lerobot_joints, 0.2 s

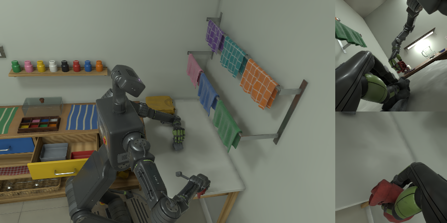R joints 84 96 -111 127 71 -26 2, 355 -325 246, 8 4 -100, 84 54 9, 14, tips 14 26 125, 22 54 126, 4 56 126, -13 49 122, -28 50 109. L joints 45 19 -53 37 143 -101 -111, 432 68 214, -33 -80 -50, 17 47 -87, 0, tips 15 -36 125, 19 -51 126, 3 -51 128, -13 -47 122, -28 -49 109. Torso joints 426. Base. Camera -252 -944 1383, 40 69 -60, 90 -43 10
{"right_j1.pos": 84.1, "right_j2.pos": 96.0, "right_j3.pos": -111.4, "right_j4.pos": 126.8, "right_j5.pos": 71.4, "right_j6.pos": -26.1, "right_j7.pos": 2.2, "right_grip.pos": 15, "right_thumb_x.pos": 13.5, "right_thumb_y.pos": 25.7, "right_thumb_z.pos": 124.6, "right_index_x.pos": 21.5, "right_index_y.pos": 53.9, "right_index_z.pos": 126.1, "right_middle_x.pos": 3.7, "right_middle_y.pos": 55.7, "right_middle_z.pos": 125.6, "right_ring_x.pos": -12.9, "right_ring_y.pos": 48.9, "right_ring_z.pos": 122.3, "right_little_x.pos": -27.8, "right_little_y.pos": 49.6, "right_little_z.pos": 109.2, "left_j1.pos": 45.0, "left_j2.pos": 19.4, "left_j3.pos": -52.8, "left_j4.pos": 37.5, "left_j5.pos": 142.7, "left_j6.pos": -101.5, "left_j7.pos": -110.9, "left_grip.pos": 0, "left_thumb_x.pos": 14.8, "left_thumb_y.pos": -35.8, "left_thumb_z.pos": 124.6, "left_index_x.pos": 19.2, "left_index_y.pos": -51.1, "left_index_z.pos": 125.8, "left_middle_x.pos": 3.1, "left_middle_y.pos": -50.7, "left_middle_z.pos": 127.5, "left_ring_x.pos": -13.0, "left_ring_y.pos": -47.3, "left_ring_z.pos": 121.8, "left_little_x.pos": -28.0, "left_little_y.pos": -49.3, "left_little_z.pos": 109.2, "t1.pos": 426.0, "forward.pos": 0.0, "left.pos": 0.0, "turn_left.pos": 0.0}

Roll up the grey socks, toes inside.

{"right_j1.pos": 84.1, "right_j2.pos": 96.0, "right_j3.pos": -111.4, "right_j4.pos": 126.8, "right_j5.pos": 71.4, "right_j6.pos": -26.1, "right_j7.pos": 2.3, "right_grip.pos": 0, "right_thumb_x.pos": 14.9, "right_thumb_y.pos": 29.7, "right_thumb_z.pos": 123.7, "right_index_x.pos": 21.1, "right_index_y.pos": 52.0, "right_index_z.pos": 125.5, "right_middle_x.pos": 3.8, "right_middle_y.pos": 54.2, "right_middle_z.pos": 124.9, "right_ring_x.pos": -12.4, "right_ring_y.pos": 48.5, "right_ring_z.pos": 121.2, "right_little_x.pos": -27.6, "right_little_y.pos": 50.5, "right_little_z.pos": 109.2, "left_j1.pos": 44.7, "left_j2.pos": 20.1, "left_j3.pos": -52.3, "left_j4.pos": 37.8, "left_j5.pos": 142.7, "left_j6.pos": -101.1, "left_j7.pos": -111.3, "left_grip.pos": 0, "left_thumb_x.pos": 17.4, "left_thumb_y.pos": -60.1, "left_thumb_z.pos": 114.9, "left_index_x.pos": 19.4, "left_index_y.pos": -36.2, "left_index_z.pos": 119.7, "left_middle_x.pos": 4.1, "left_middle_y.pos": -41.5, "left_middle_z.pos": 122.2, "left_ring_x.pos": -13.0, "left_ring_y.pos": -47.1, "left_ring_z.pos": 121.7, "left_little_x.pos": -27.9, "left_little_y.pos": -50.1, "left_little_z.pos": 109.2, "t1.pos": 426.0, "forward.pos": -0.1, "left.pos": -0.1, "turn_left.pos": 0.0}
